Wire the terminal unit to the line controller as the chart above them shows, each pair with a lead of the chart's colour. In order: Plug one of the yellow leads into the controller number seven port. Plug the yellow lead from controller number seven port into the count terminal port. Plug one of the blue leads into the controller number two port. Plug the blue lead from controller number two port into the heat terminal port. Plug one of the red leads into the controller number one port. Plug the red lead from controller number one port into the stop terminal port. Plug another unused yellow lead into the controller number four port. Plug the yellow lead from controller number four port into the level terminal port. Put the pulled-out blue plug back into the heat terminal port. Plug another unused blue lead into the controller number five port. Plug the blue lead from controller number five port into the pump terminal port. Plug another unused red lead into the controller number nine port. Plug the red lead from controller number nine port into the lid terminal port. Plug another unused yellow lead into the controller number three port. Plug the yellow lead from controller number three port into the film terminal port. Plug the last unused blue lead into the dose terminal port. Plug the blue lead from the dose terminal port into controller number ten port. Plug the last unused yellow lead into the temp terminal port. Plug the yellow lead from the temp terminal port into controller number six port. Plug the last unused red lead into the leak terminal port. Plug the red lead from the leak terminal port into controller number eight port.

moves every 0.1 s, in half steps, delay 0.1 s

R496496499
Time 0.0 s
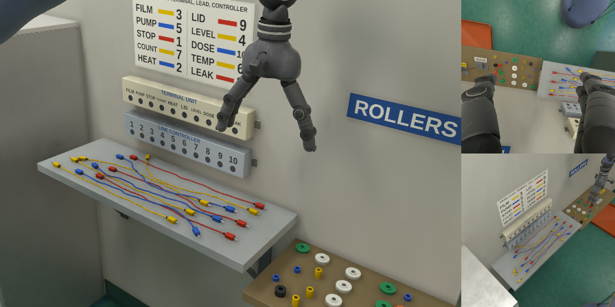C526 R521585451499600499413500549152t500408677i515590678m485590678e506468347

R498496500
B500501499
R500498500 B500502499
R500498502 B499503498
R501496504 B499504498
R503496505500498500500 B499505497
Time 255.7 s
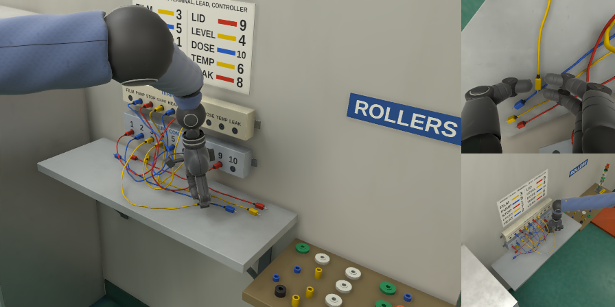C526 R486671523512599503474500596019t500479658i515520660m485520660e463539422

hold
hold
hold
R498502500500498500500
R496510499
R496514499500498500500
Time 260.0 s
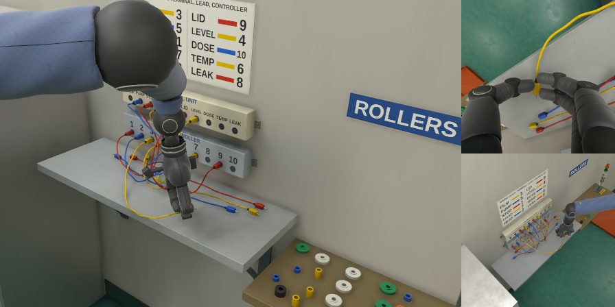C526 R472664498513599504465501594004t500483659i515507661m485512660e467532397

R411452488494482501500e495470505
R407458514494482501500
R408460534494482499500
R408460543494482499500
R408462544494482499500e484472574
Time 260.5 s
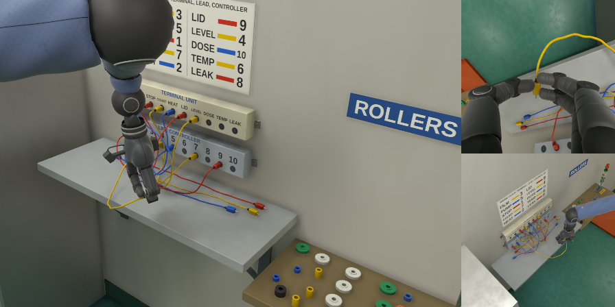C526 R448653501513599502450505586004t500483659i515507661m485512660e465524404

R409462549494482499500e482472576
R416462556496482499500e477476581
R421464563496484499500e473474585
R427464570496486499500e459448595
R428466574496486499500e452446598
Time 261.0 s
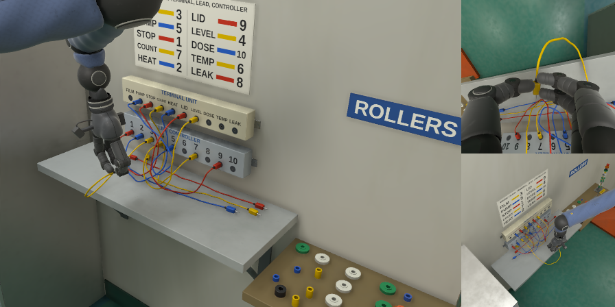C526 R427643516514599500437509577004t500483659i515507661m485512660e457514428

R430464574498486500500e456464586
R432466572498486500500e459480579
R434466573498486500500e453478580
R432466572498488500500e436452585
R430466574498488498500e430450584
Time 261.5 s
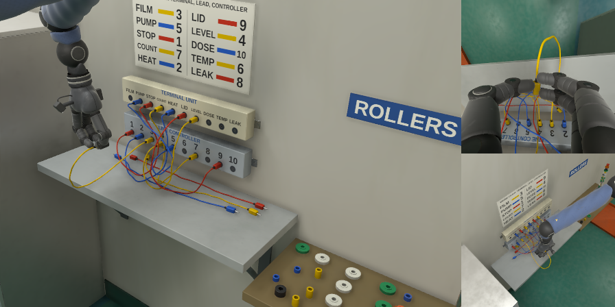C526 R409635536515599499428512569004t500483659i515507661m485512660e443502452

R435464577498486498500e437470577
R455462582498486498500e447486565
R480458588500488498500e451488557
R506460590500490500500e454492552
R527462589500490500500
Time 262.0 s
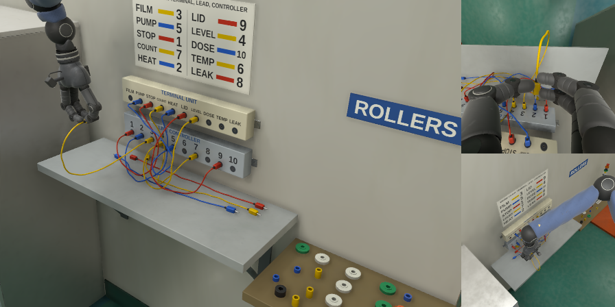C526 R401625560517599499421514560004t500483659i515507661m485512660e427495469

R537466589500492498500
R539472587500492498500
R538488579500494498500
R536504568e462522549
R531512551e469524542
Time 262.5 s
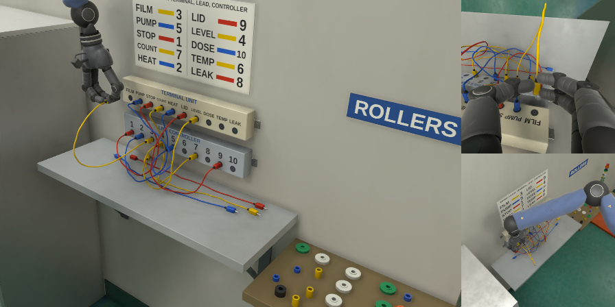C526 R412621582517599499418515555004t500483659i515507661m485512660e417498481

R523512536e481524529
R512508516e493522519
hold
hold
R496498499
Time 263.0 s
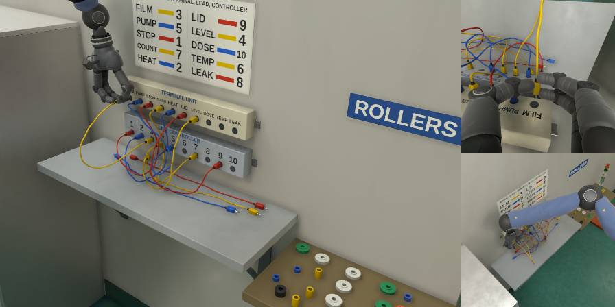C526 R415623587518598499418515555004t500483659i515507661m485512660e415500484

R498498500500500498500
hold
R498498502
R499496504502498498500
R503496505502496498500
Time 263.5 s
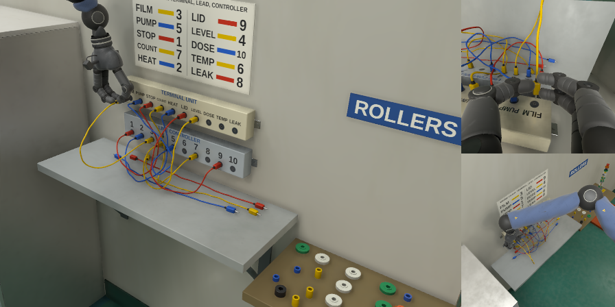C526 R416623587519598500418516555004t500483659i515507661m485512660e415500484

R505494505502496498500
R507494507
R505496507502498498500
R503500507
R503500507
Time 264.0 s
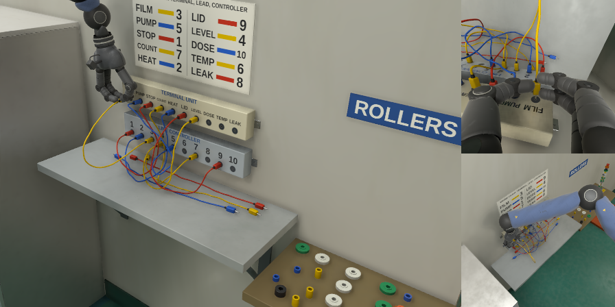C526 R418622589520598502416515553004t500483659i515507661m485512660e415500484

R503500507
R501500506
R503498509
R504496511
R504496511
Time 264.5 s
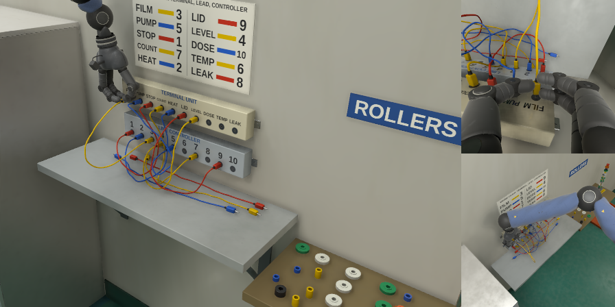C526 R419623591519598502416515553004t500483659i515507661m485512660e414502486

R504496511
R504496511
R506496513
R508496513
R510498516
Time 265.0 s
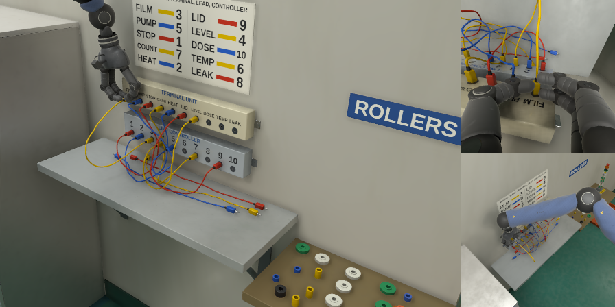C526 R420623593519598502417515553004t500483659i515507661m485512660e413503487

R512498516
R498498500
hold
hold
hold
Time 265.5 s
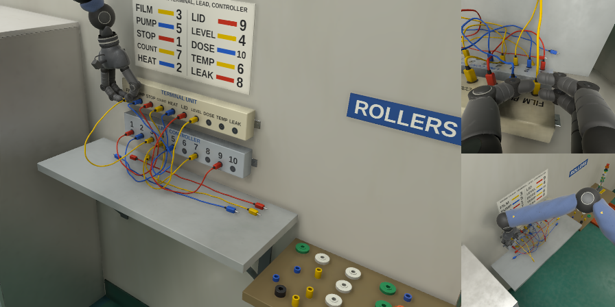C526 R420623593520598502417515553004t500482659i515507661m485511659e413503487

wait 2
Rt500515491
R498496502500500500500t500508494i500496496m500497497
Rt500497499i500511499m500508500
Rt500490500i500519500m500513501
R496496501t500487501i500518500m500515501
Rt500491501i500512500m500516502
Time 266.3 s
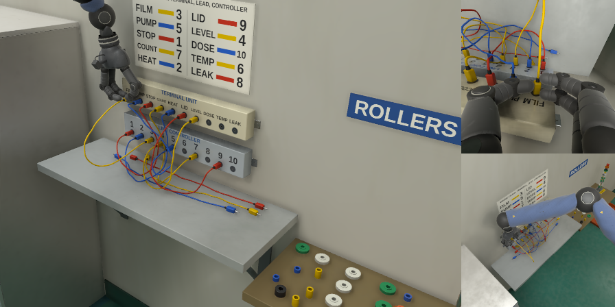C526 R420623593520598503417515553019t500477659i515519660m485517658e413503487

R494494499t500497500i500505500m500513502
R493490495m500509501
R488476486500502500500t500501499m500506501
R486462472m500499500
R506458448502508502500m500495500
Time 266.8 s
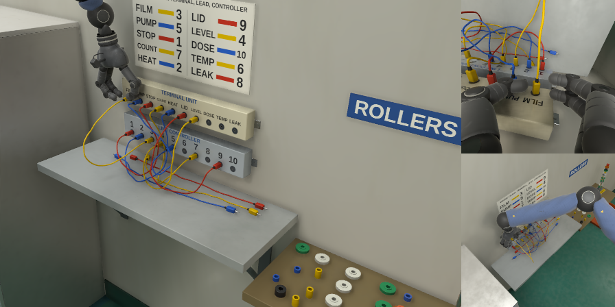C526 R419620591520598503417515554036t500471659i515527660m485533660e415499484

R531466430503516505500e554480440
R556478424503518507500m500496500e561488433
R568490426501518506500e561500433
R572494426501518504500e559506430
R570494428503518505500e558506428
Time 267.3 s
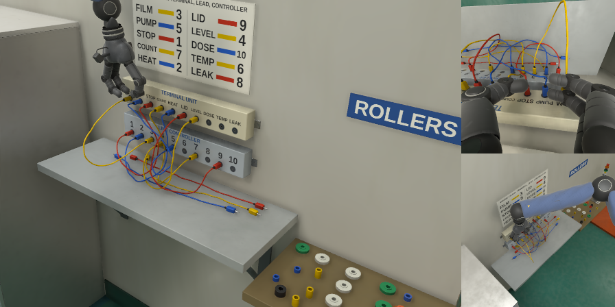C526 R433614571516599503426510566033t500472658i515527660m485527660e431495464

R568492426503518505500e554504427
R568490426503518505500
R570492426504518503500
R572494426504520503500
R570494428501518504500e537508431
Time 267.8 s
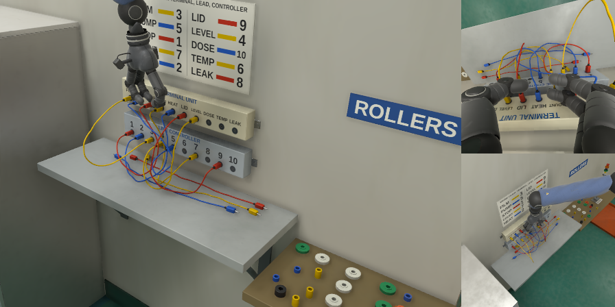C526 R451612553514599505437505577033t500472658i515527660m485527660e446496442

R570492428503518505500e533504428
R570492428504518503500
R570492424504518503500
R570492426504518503500
R570492426504518503500e525512427
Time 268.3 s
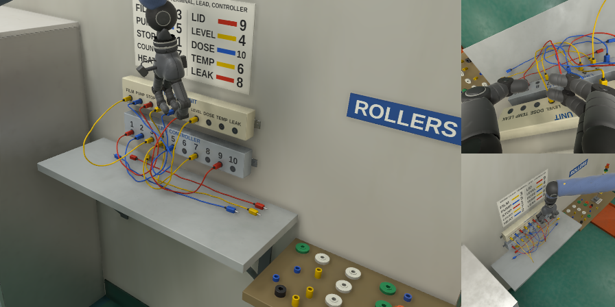C526 R471611533511599506451500587033t500472658i515527660m485527660e455498419

R570492426504518501500e521510428
R570494428504518501500e519514428
R568508429506520503500e521526432
R563524433506522503500e522534439
R548554449506524501500e521546453
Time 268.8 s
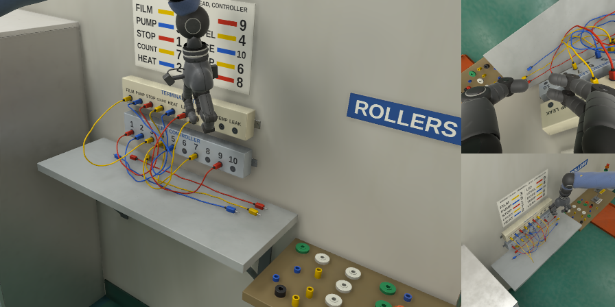C526 R490612513509599509467494594033t500472658i515527660m485527660e460502399

R529580468506524501500e520556473
R510596487506520501500
R501598496506518499500
R496600499506518499500e516564502
R496598501506518499500e513562506
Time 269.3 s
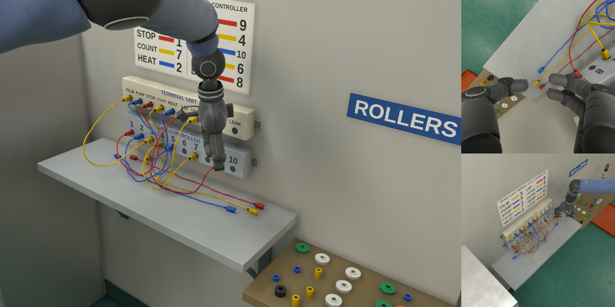C526 R497636507510599512487489599033t500472658i515527660m485527660e465517396

R499598504506518499500e512568512
R504598511506518499500e510568516
R516586527508518499500e505560531
R527572545506516499500
R529548549504510499500
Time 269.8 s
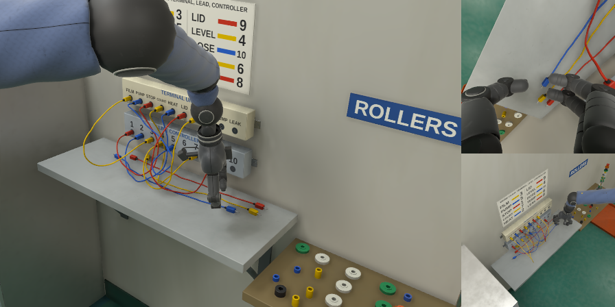C526 R500662511513598515504484599033t500472658i515527660m485527660e466532403

R524530542502506498500
R515510523
hold
R498494500
hold
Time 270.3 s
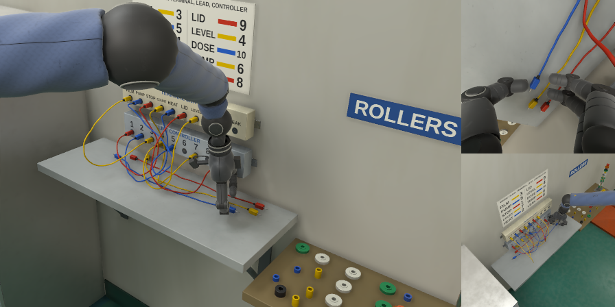C526 R504668518514598516508483598033t500472658i515527660m485527660e466536409

hold
hold
R498506500500498500500i500499500m500499500
R500514498t500504498i500496498m500495498
R500520498500498500500t500501499i500499499m500498499
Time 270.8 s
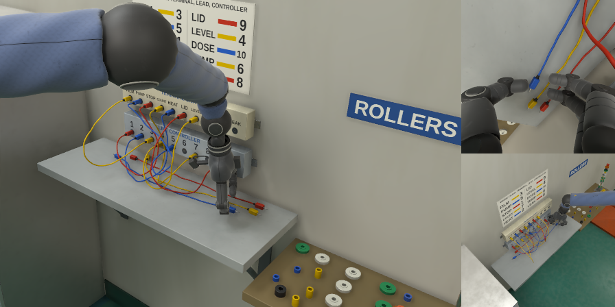C526 R504670518513598516507483598032t500472658i515526660m485526660e466537410

R500520500502498500500t500505498i500495498m500495498
R500518498t500500501i500500501m500500501
R501512496500498500500t500504499i500497499m500497499e499508508
R498504500t500498502i500501502m500502502e498504512
Rm500502501
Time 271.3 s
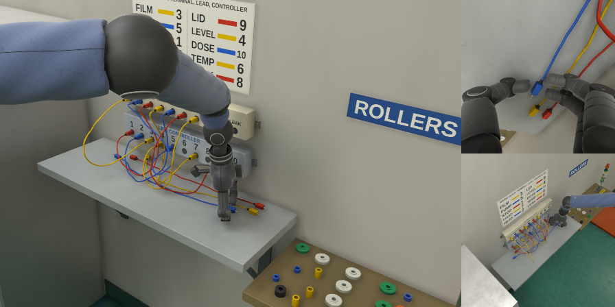C526 R505675518513598516505483598024t500476657i515523659m485522659e466539411

hold
Rt500497502i500501500
Rt500502502i500496500m500496500
R498500500t500504502i500495500m500495500
R500500500i500495500m500495500
Rt500503501i500495500m500495500
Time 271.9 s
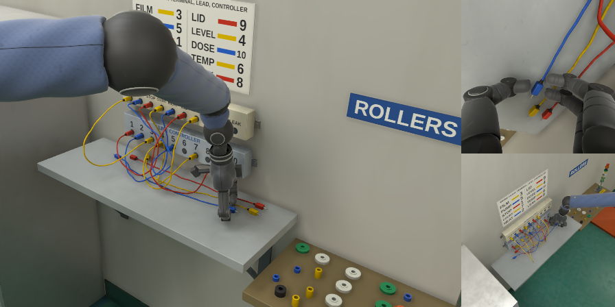C526 R505675518513598516505483598019t500479658i515521660m485521660e466539411

Rt500502501i500495500m500495500
Rt500502501i500495500m500495500
Rt500503501i500495500m500495500
R496498501t500503501i500495500m500495500
Rt500498501i500495500m500499500
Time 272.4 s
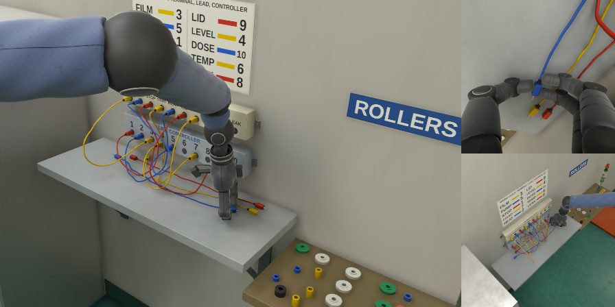C526 R506675518513598516505483598009t500483658i515514660m485514660e466539411

Rt500498500i500494500
Ri500494499m500501499
Ri500494499
Ri500494500
Ri500494499
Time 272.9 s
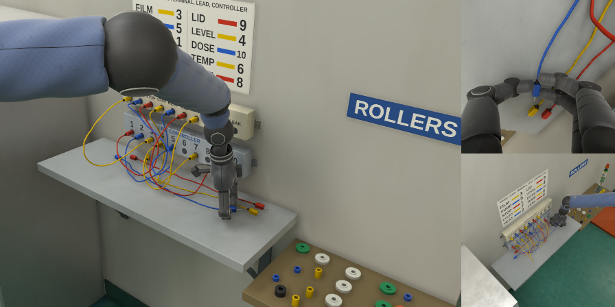C526 R505675518513598517505483598007t500481658i515508661m485515660e466539411

Rt500505499i500497498m500496499
Rt500510496i500494495m500492497
Rt500515493i500490493m500489495
R498498500i500489493m500489495
hold
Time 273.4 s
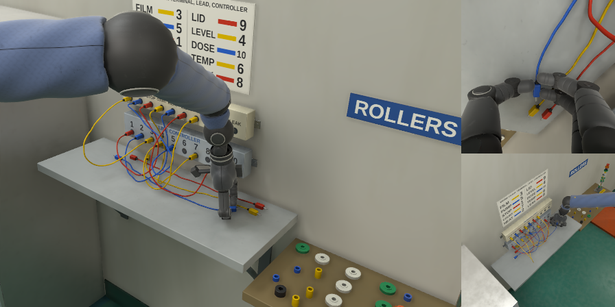C526 R505675518513598517505483598004t500483658i515507661m485514660e466539410

hold
Rt500514492m500489494
hold
hold
R496488499
R495476495500502498500
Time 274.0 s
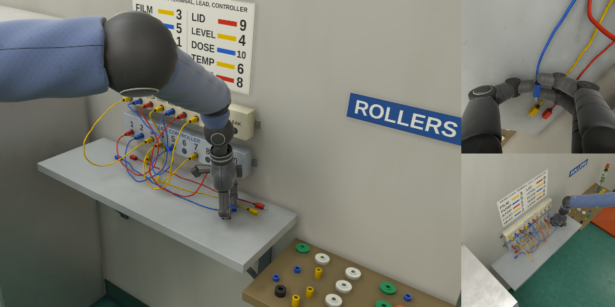C526 R505674518513598516505483598004t500483658i515507661m485513660e466539410

R500464486
R508460475500504500500
R525460457
R539462443500504500500e504484460
R549466435500506500500
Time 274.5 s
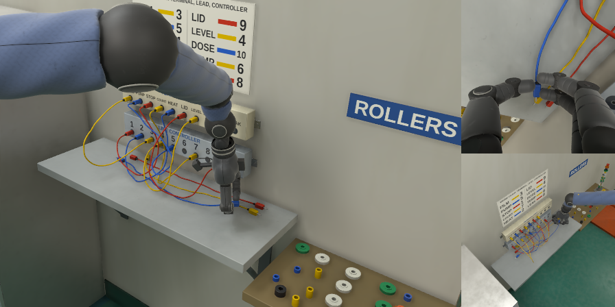C526 R509666511514598516508482598004t500483659i515507661m485513660e467534400

R553466435
R553466435500504500500
R552464437498504500500e500488462
R550458439e499484467
R549452443e499484469
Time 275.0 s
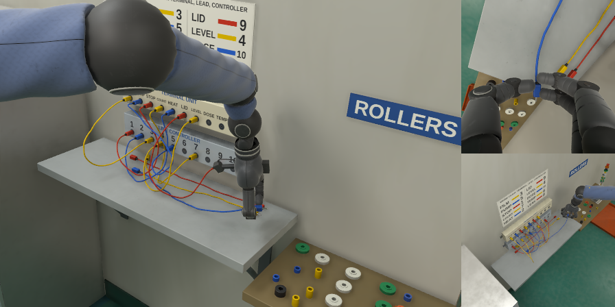C526 R525656492514598516511482598004t500483659i515507661m485513660e467529387

R551450443e498486471
R551448443e498486475
R549450443e499502469
R551448445e500512472
R549448445500498500500e499504478
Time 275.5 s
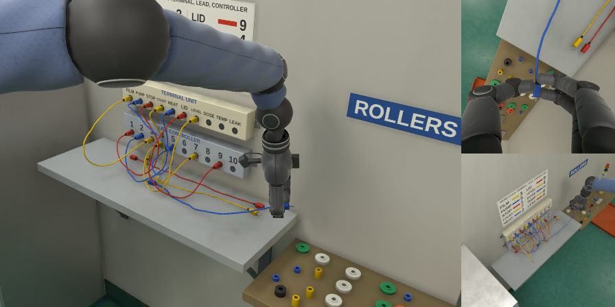C526 R538645478514598516511482598004t500483659i515507660m485513660e467527376

R548444449500496500500e498490488
R548442451498494500500e496484497
R548438453498494500500e497484504
R547438455498494500500e497484508
R550440453498492500500e496484512
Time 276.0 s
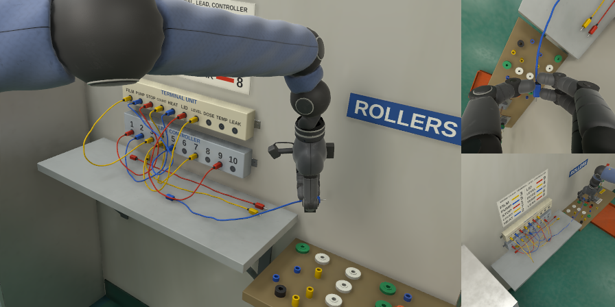C526 R553630464513598517507482598004t500484659i515507660m485513660e466522372

R547442455500492500500e499486520
R543444458500492500500
R533452467498494498500
R524466475498496498500
R510480487
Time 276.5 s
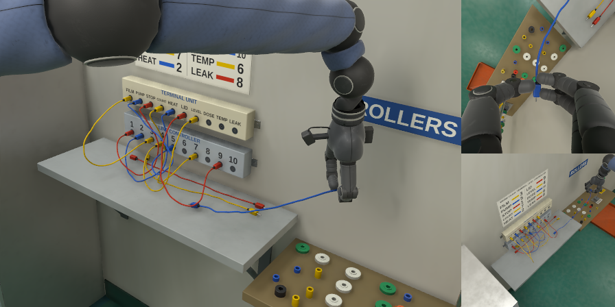C526 R565617454512598518500482598004t500484659i515506660m485513660e465517374

R501490496
hold
hold
hold
hold
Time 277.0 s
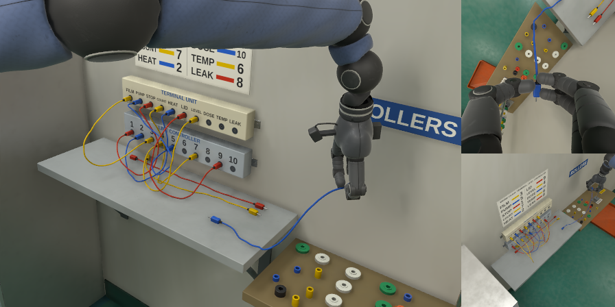C526 R566615453512598517500483598004t500484659i515506660m485513660e465517374

hold
hold
hold
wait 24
R487494504500496500500
R479490507500492500500
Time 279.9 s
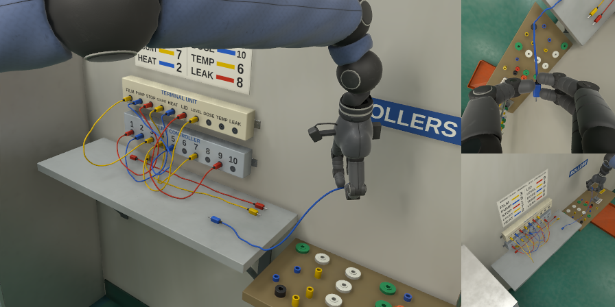C526 R565615453512598517499483598004t500484659i515506660m485513660e465517374

R472486512498488500500
R465484515498484502500
R452480521498478502500
R441476527498472502500e495482503
R433472530496466501500e495476509
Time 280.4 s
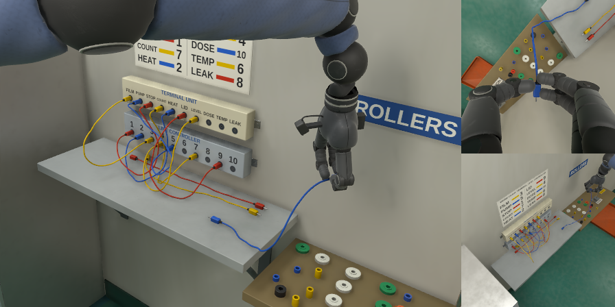C526 R555612458508598518481484597004t500484659i515506660m485513660e464513371

R426470533496464501500e495478509
R421472538495464503500e496480516
R420474544495464503500e495480519
R417482552496464501500e496482524
R414488560496466501500e498488528
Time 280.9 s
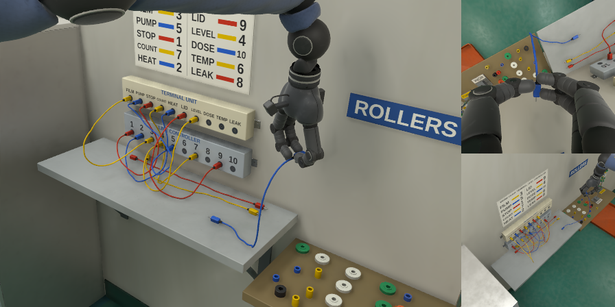C526 R532605470502599515447488584004t500484659i515506660m485513660e461505372

R413490563498470502500e499488534
R413492565498470502500
R415492566496472501500
R415494566496474501500
R417500568498476502500e499492548
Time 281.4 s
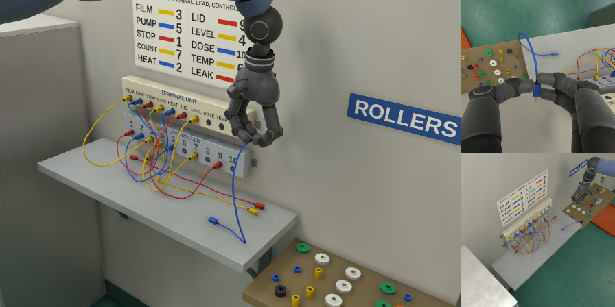C526 R512604486498599512429491570004t500484659i515506660m485513660e460501381

R419504568500480502500e499494548
R420506571500486500500e498496552
R420512571500492500500
R422514573500494500500
R424514573500494502500
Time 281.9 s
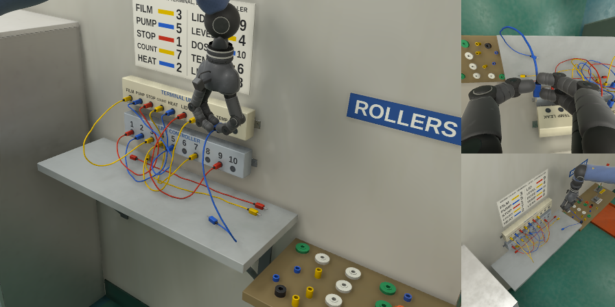C526 R489608508497599510421491560004t500484659i515506660m485513660e460499394

R428516576500494502500e496508568
R437522581500494500500e492508576
R452528586e493518582
R468536588e492528588
R490540579502498500500e491532584
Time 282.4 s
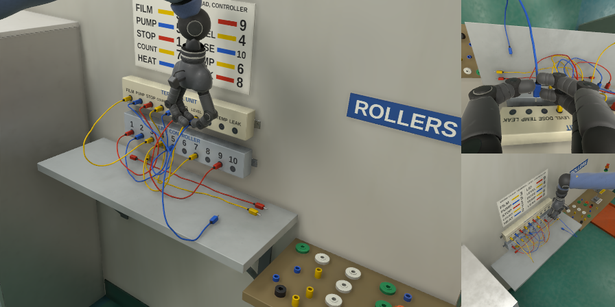C526 R477615528496599509419491557004t500484659i515506660m485513660e457502415

R508538566
R517530549
R517520533
R509510518
hold
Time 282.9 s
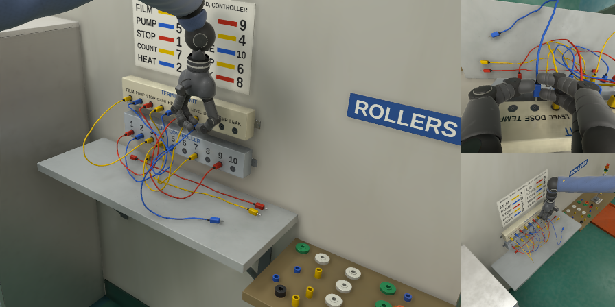C526 R481624540495599510418491557004t500484659i515506660m485513660e455508429

hold
hold
R498496500
hold
hold
R498496500500498500500
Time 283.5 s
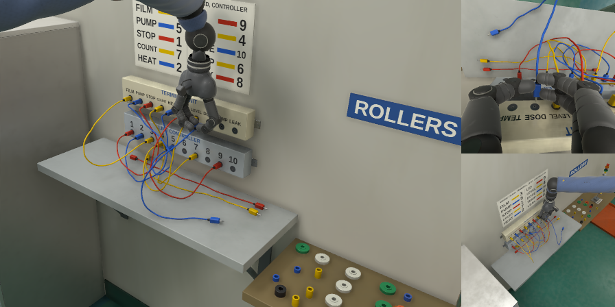C526 R481623541496599510418491557004t500484659i515506660m485513660e455508429

R502496502498498500500
R505494507498498502500
R505494509496496501500
R505494507
R503496509
